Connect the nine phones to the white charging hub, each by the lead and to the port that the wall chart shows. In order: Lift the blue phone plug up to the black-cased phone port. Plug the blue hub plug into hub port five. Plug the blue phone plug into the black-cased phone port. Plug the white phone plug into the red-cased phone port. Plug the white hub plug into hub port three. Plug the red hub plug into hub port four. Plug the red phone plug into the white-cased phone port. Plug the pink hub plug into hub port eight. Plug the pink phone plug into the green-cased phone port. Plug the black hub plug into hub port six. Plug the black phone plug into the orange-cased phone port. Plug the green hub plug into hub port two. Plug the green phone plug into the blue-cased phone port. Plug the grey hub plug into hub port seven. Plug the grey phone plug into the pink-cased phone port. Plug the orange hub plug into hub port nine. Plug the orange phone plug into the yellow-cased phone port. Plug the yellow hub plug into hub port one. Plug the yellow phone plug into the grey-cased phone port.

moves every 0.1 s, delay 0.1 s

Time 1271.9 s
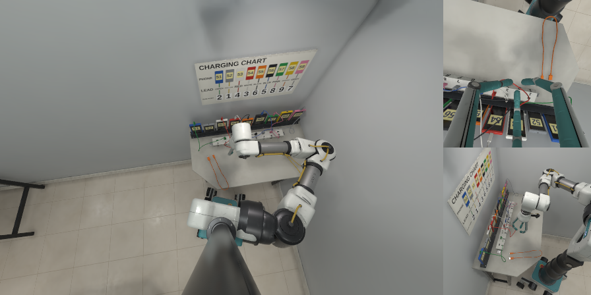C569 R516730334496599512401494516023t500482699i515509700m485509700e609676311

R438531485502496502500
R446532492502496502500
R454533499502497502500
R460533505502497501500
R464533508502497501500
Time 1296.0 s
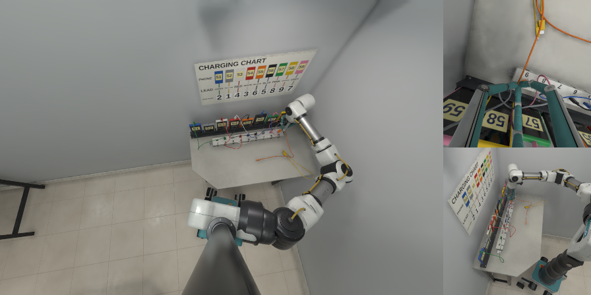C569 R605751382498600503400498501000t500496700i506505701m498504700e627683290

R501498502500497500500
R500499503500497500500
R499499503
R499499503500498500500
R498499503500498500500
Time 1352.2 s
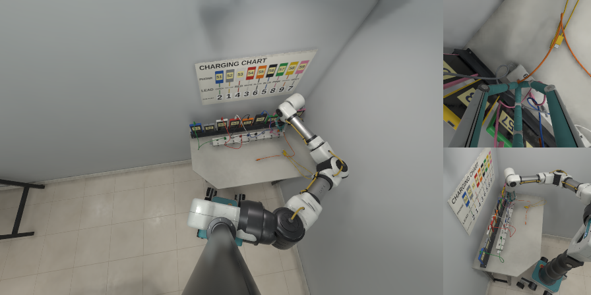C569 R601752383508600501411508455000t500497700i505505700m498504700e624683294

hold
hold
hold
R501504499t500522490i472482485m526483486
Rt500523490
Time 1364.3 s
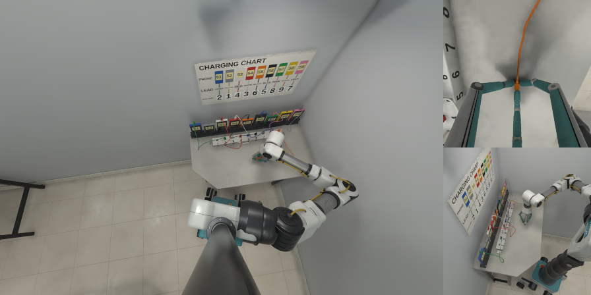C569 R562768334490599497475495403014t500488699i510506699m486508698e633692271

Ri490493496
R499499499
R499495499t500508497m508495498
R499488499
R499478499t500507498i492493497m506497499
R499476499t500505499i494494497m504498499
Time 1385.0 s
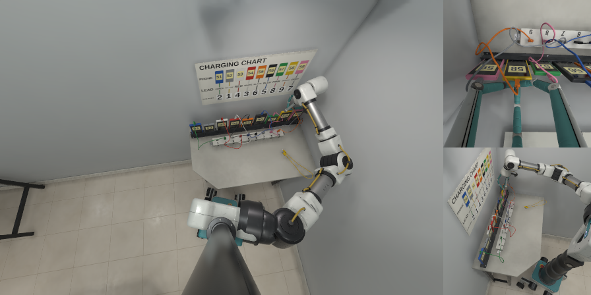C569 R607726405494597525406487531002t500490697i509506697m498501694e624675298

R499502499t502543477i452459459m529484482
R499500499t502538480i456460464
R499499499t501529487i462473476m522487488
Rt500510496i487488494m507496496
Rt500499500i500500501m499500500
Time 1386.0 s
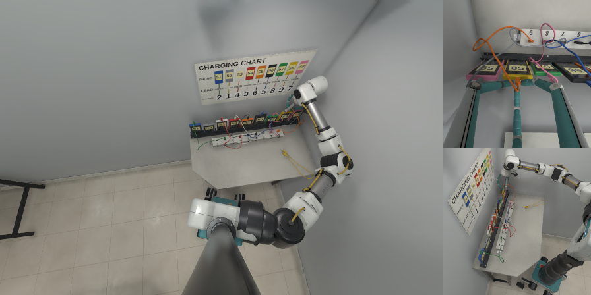C569 R607727404494597524406487531018t500483699i514509699m488507698e623675297

R499497499
R498495499t500499500i501500500m498501500
R498491499
R498488499
R499485499
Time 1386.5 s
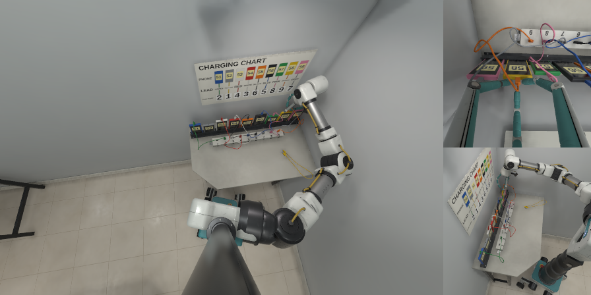C569 R607725404494597524406487531025t500481699i517510700m483510699e623674297

R499483500
R498480500
R498475501
R498470501
R498467501
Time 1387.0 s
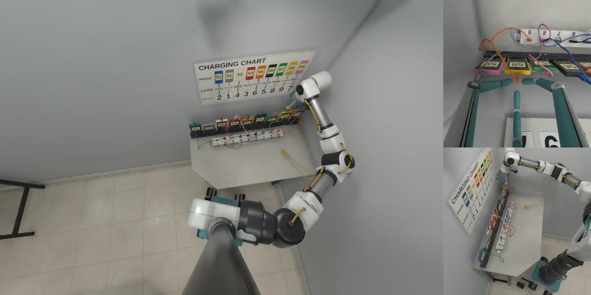C569 R607718404495597524406487531026t500481699i517510700m483510699e623671298

R498468500
R498478499
hold
hold
R499498499
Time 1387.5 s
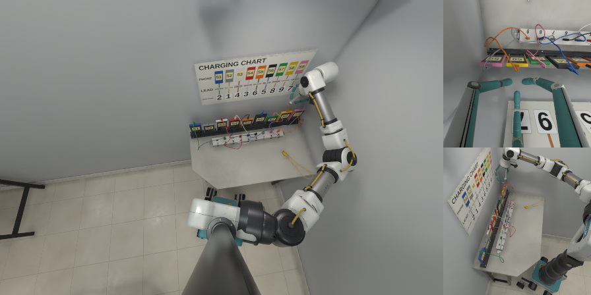C569 R607708405494597524406487531026t500481699i517510700m483510699e622667301

hold
R499498498t500501500i499499500m501499500
R498499492499499500500t500504499i494497498m505497498
R498499485498499499500t500501500i499500500m501499500e507498492
R497499474497498499500
R497498465496497498500m498501501
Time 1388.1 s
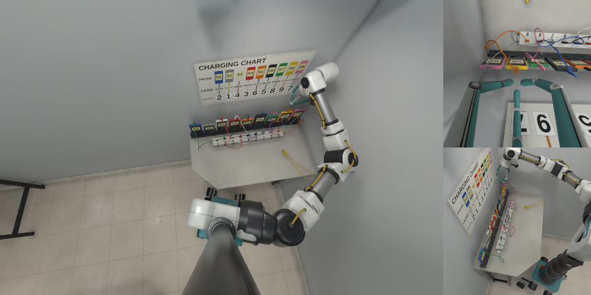C569 R607708402495597523406488530020t500483699i514508699m485508699e623667299

R497499456495496498500
R497499452493496498500
R496499450493496499500
R496499450493496499500
R496503452494495499500
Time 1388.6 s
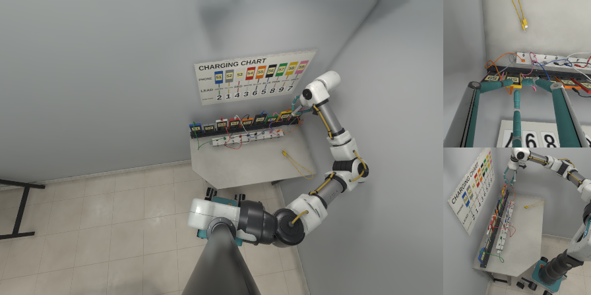C569 R606708381497599514404493525023t500482699i515509699m484509699e632667287

R497507454495494499500
R497517457496492499500
R498526458498489500500
R498534460500487501500
R499537461501486502500e517504453
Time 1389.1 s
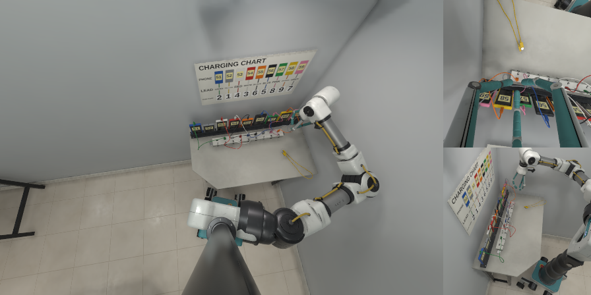C569 R605715364497599510401495515023t500482699i515509699m484509699e638669276

R499538463502487501500
R499538465502488501500
R500540469502490501500
R502542474502491502500
R504544481502494502500
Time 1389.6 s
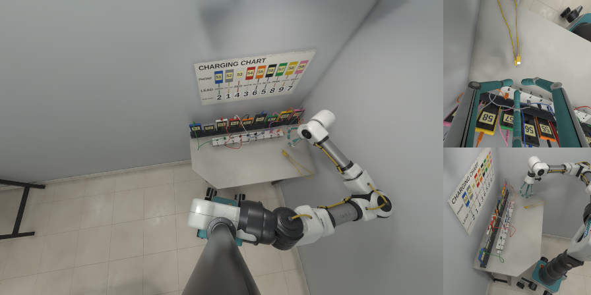C569 R605732349493599512400493497023t500482699i515509699m484509699e644671258

R505545485502495501500
R505544488502497501500
R505541489
R504532491501498501500
R503524493
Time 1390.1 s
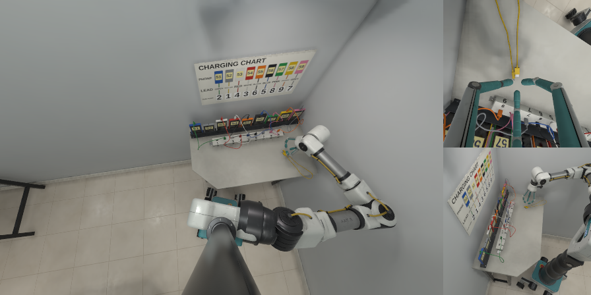C569 R608753343490599513401491490023t500482699i515509699m484509699e645673247

R501512496501499500500
hold
hold
R498499499
hold
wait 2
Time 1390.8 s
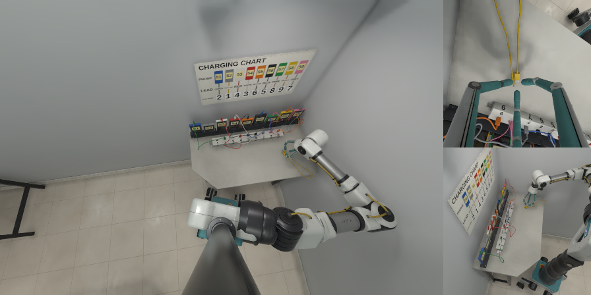C569 R608756343490598514401491489023t500482699i515509699m484509699e645673246

R497505500
R495512500
R494519500
R494521501
R495518501
R496513500
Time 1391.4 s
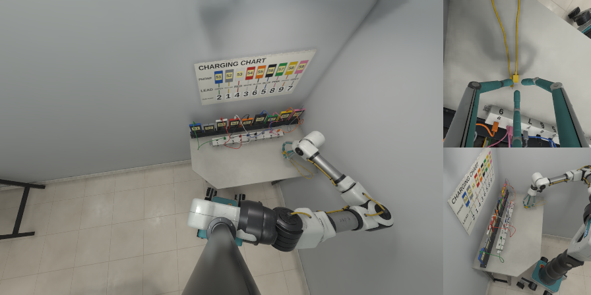C569 R607762343490598514401491489023t500482699i515509699m484509699e644676247

R498508499
R498506499
R497503498
R494501496
R490500493
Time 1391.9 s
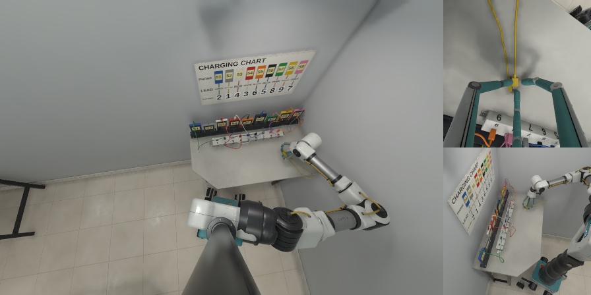C569 R606767343490598514401491489023t500482699i515509699m484509699e644678248

R487500491
R487500491
R488499492
R493495494
R497490497
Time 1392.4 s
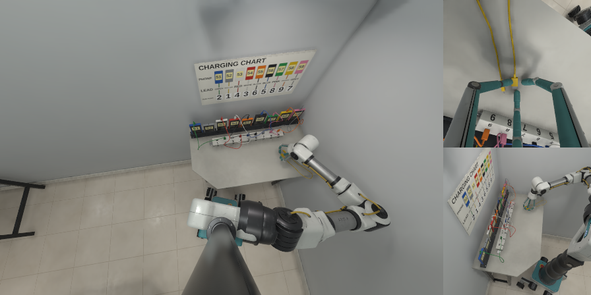C569 R602767340490598514401491489023t500482699i515509699m484509699e644678247

R501482499t500500501
R502476499
R503475498
R502478497500501500500t500500499
R501485498
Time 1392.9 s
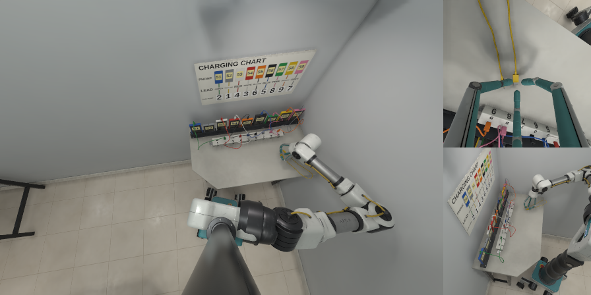C569 R602760339490598514401491489023t500482700i515509699m484509699e645675245

hold
R499497499
hold
hold
R499507500500499500500
R499516500500498500500
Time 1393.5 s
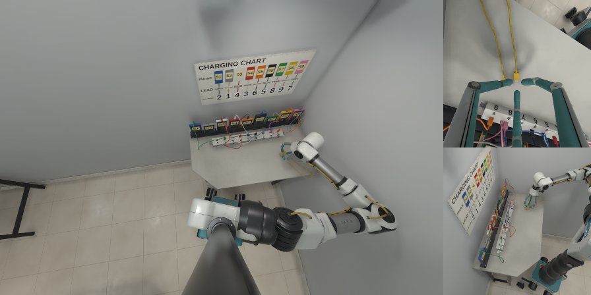C569 R603756339490598514401491490023t500482699i515509699m484509699e645673245

R500524500
R500526500500498500500e499505502
R500521500
R499515500
R499508500
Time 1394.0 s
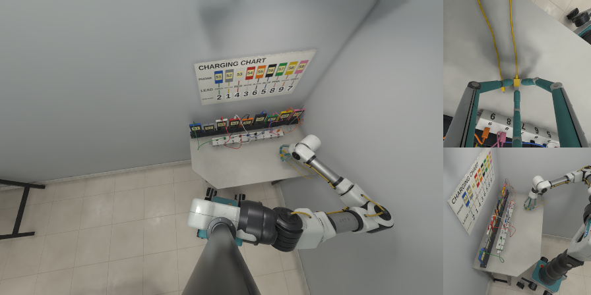C569 R603766339489599513401491488023t500482699i515509699m484509699e644676246

R498506499
hold
hold
hold
Rt500504500i497498500m504498500
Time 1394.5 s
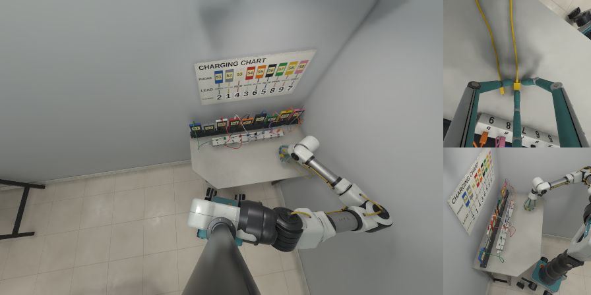C569 R603768340489598514401491488023t500482699i515509699m484509699e644676247

hold
R499501499i497498500
Rt500499500i501500500m504498500
Rt500501500i499499500m502499500
Rt500505499i494496498m507496498
Rt500510497i488493496m512493496
Rm513493495
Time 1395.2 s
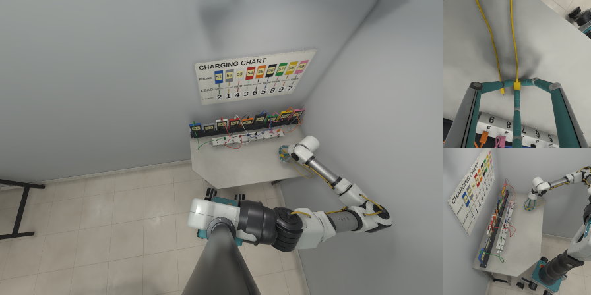C569 R603768340489598514401491488018t500485699i513507699m486508699e644676246

Rt500509497i488493496
Ri489492495m509495497
R499499498m507496498
R499495498i489491495m507496499
R499488498
R499478499
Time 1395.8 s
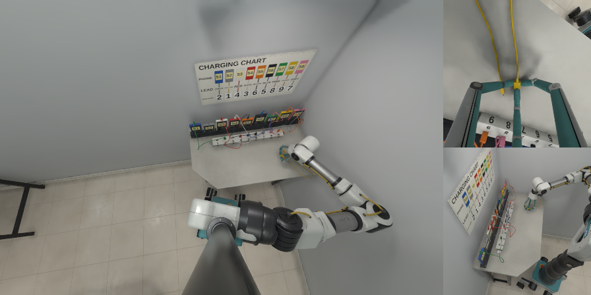C569 R603767339489598514401491488014t500486699i511508699m489506698e644676246

R499476499t500506498i493493497m503499499
hold
R499493499i494492497
hold
R499498500
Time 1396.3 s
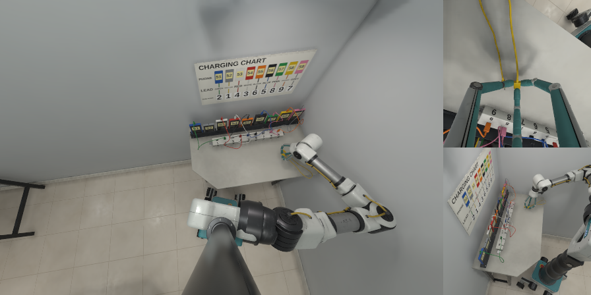C569 R603761339489598514401491488014t500486699i512508699m490506698e645674245

hold
hold
R489497496500496500500
R478495493501491500500i494492497m501499500
R464493488501485501500
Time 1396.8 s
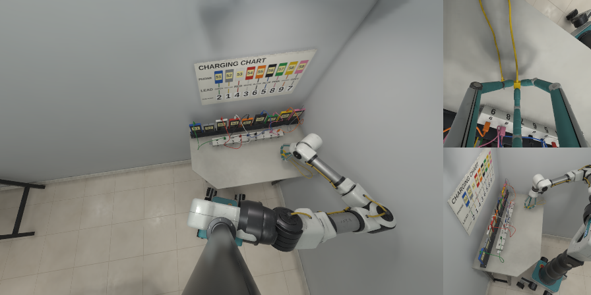C569 R602761339489598513401491486014t500486699i512507699m490506698e645674245

R454491484502482501500
R447491482501481501500m501500500
R442492482501482501500
R438495484501486501500
R434497486500490501500
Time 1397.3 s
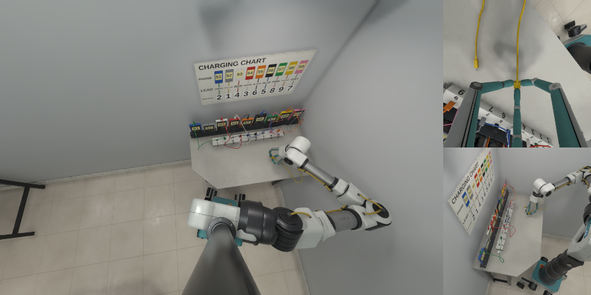C569 R581757332485598512409490461014t500486699i512507699m490506699e644676248

R431499486500493501500
R432499487500494501500
R448499490500495500500
R467499493
R482499496
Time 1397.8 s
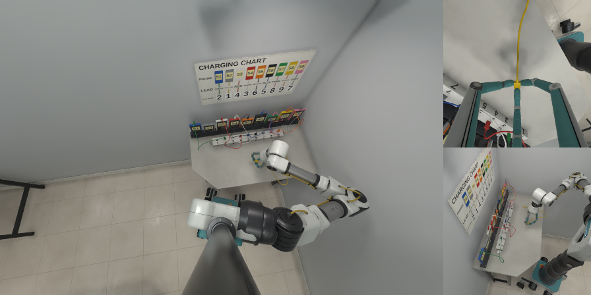C569 R555757327483598511413490451014t500486699i512507699m490506699e638689260

R487499497500499501500
R487499497
R483498499500497500500m499500500e491516505
R480498500501496499500e476546499
R483498499501498500500e460574485
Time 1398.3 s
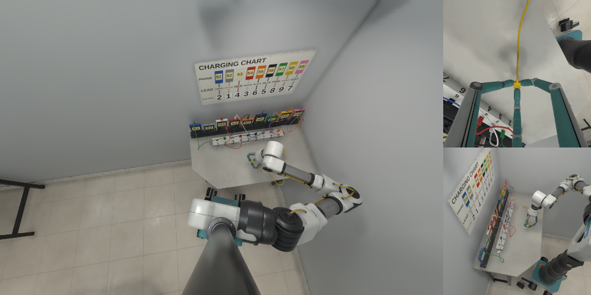C569 R549757326482598510415490449014t500486699i512507699m489506699e635693264

R488500496500500500500e452581476
R491500494i492491497m502500500e451569477
R490500495t500508498i491490496m503499499e451556484
R478500495500499499500m503498499e438557490
R465500493500498499500e437549500
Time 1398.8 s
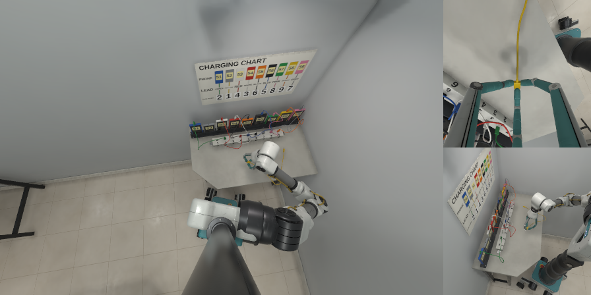C569 R544757325481598510415489448014t500486699i512507699m490506699e617722258

R453500491500497499500i492490496e450532512
R444499491e468513525
R438499490t500505498i495493497m499500500e476503533
R435499490500503499500e475500537
R435499491500507500500t500506498i493492497e472499538
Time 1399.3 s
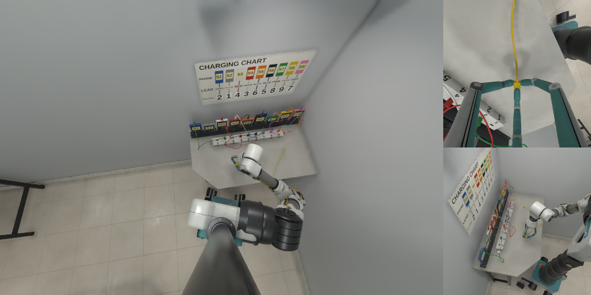C569 R523757321482598510416490446014t500486699i512507699m489506698e596735264

R436499492500510500500e469498538
R436499493500511501500e466497537
R436499493500511501500e462496536
R438499494500512501500e460495533
R446499499501514501500e462496527
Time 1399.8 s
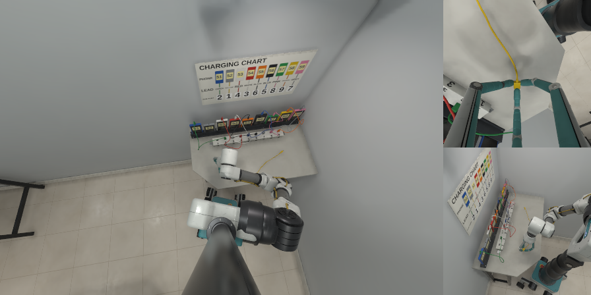C569 R496757319484598512409490459014t500486699i512507699m489506698e581735282

R458499507502518501500e469495521
R475499518503524503500e485492518
R490498528504529504500e500486520
R501498532505529504500e513481522
R508498533505526504500e518478522
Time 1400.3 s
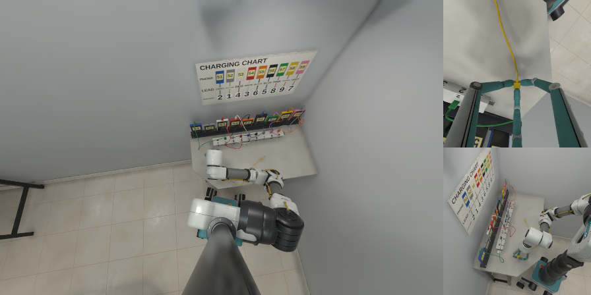C569 R483757325487597521401489490014t500486699i512507699m489506698e570732292

R511497531505522503500e521478520
R513498529505519503500e521479517
R512498524505515502500e520479515
R510498518504511502500e518480514
R506498511e512486509
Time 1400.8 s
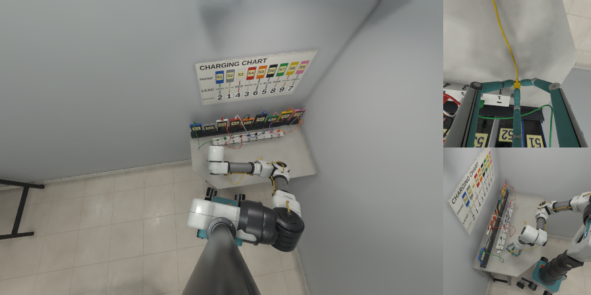C569 R488757339491595531403484519014t500486699i512507699m489506698e577722301

R502499505501503501500e507493505
Re502498501
hold
R499499499
R499499500
R500499506502500500500t500507498i492491496m501500500
R501500514504501500500
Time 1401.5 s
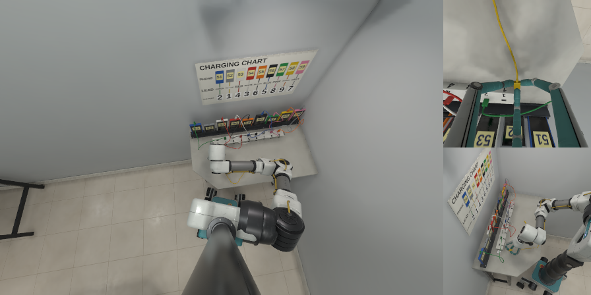C569 R489756341491594533404483523014t500486699i512507699m489506698e580719303

R502501525508503501500
R502502532510503502500
R503503535511503502500
R502504532510503502500
R501505523t500506498i492495497m505497498
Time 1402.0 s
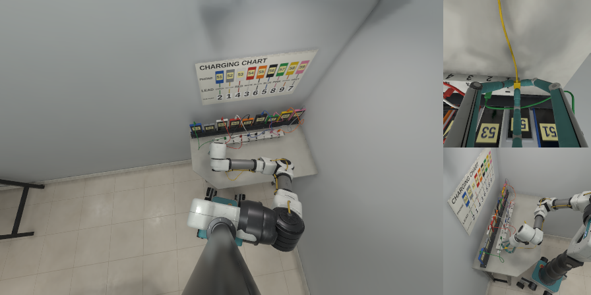C569 R491757352491590543405479524014t500486699i512507699m490506698e582718303

R499507514504501501500
R499507507
R499506504
R499503502
hold
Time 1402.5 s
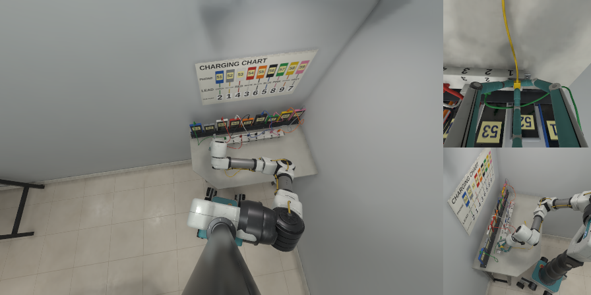C569 R491759360490587549406476524014t500486698i511508699m490506698e583718302

Rt500506499i491493497m506496498
Rt500507498i490493496m508495497
Rt500508498i489492496m509495497
hold
hold
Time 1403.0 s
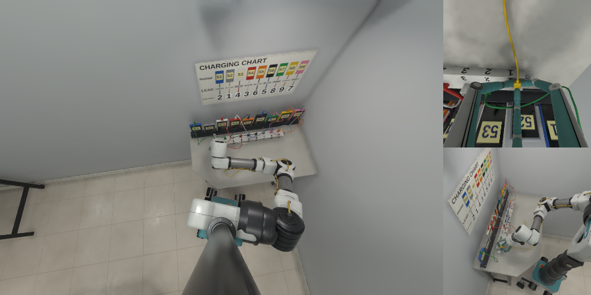C569 R491760360490587549406476524013t500487698i511508699m490506699e583718303

R499499500t500508498m509494496
hold
hold
hold
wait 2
Rt500504499i493494497m504497498
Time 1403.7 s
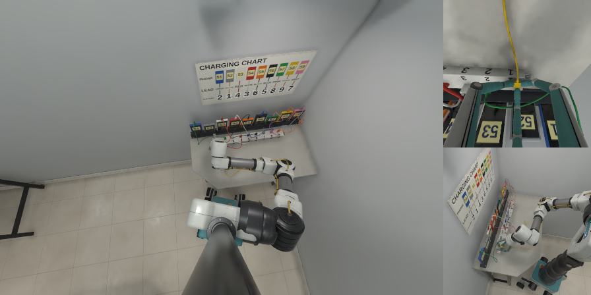C569 R491759360490587549406476524013t500487699i511508699m490506699e583718303

R499500499t500498500i501499499m497501500
Rt500494501i505501501m493503501
Rt500493501i506501501m493504501
R499500499t500493501i506501501
Rt500493501m498501500
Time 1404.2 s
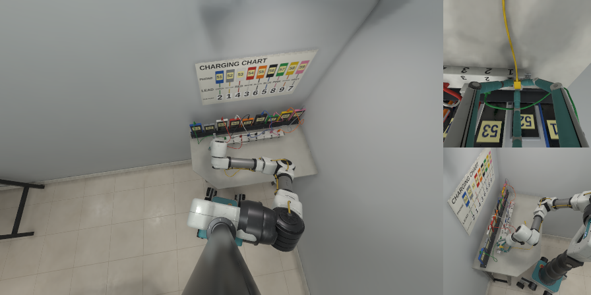C569 R491759360490587549406476524023t500483699i515509699m483510699e583718303

Ri505501500
Rt500495501
R500500497i505501501
R500499495501500500500t500498501i501500501m502499500
R501499492504500501500t500505499i493496498m508496498
R501499489510500502500t500511497i485491495m514492495
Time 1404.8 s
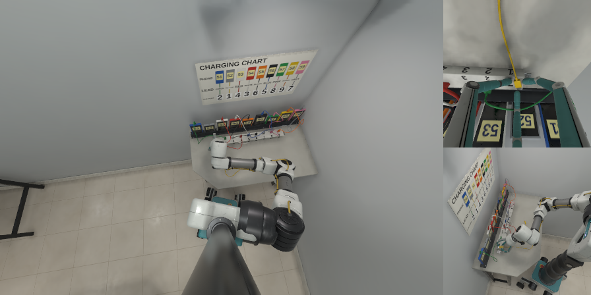C569 R491759359490587549406476524028t500479699i518511699m483510699e583718302

R502499485516500503500t500513496i484491494m515491494
R502499482519500504500t500495502i507504503m492504503
R502500482519500504500
R501500485517500504500
R500500490
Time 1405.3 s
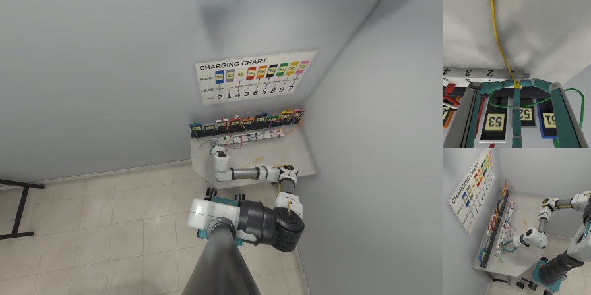C569 R492758355487574566407467518020t500483699i514508699m486508699e589723294

R499500495506500501500t500499500m499501500
hold
hold
hold
hold
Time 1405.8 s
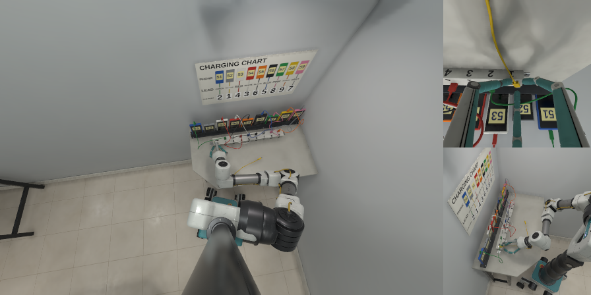C569 R492758353485567573408463515027t500480700i517510700m483510700e591725291

hold
hold
hold
hold
R501501499501496501500t500502500i498499500m502499500
